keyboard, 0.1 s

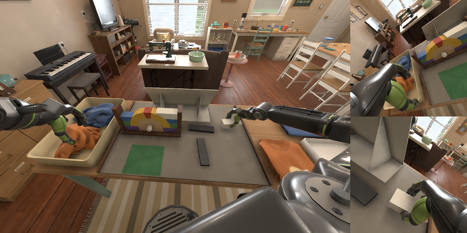R 343 544 488, -17 98 0, -2 0 100, 40, tips 15 19 124, 23 74 125, 6 74 125, -10 40 61, -21 40 56. L -327 309 239, -1 100 0, 15 0 -99, 62, tips 14 -8 124, 24 -85 125, 6 -85 125, -10 -40 66, -21 -39 60. Base. Head -20 45. Camera 1385, 0 71 71, 100 0 0

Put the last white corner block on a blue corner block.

R> a20 r12 s8 x15 little 0 0 -1
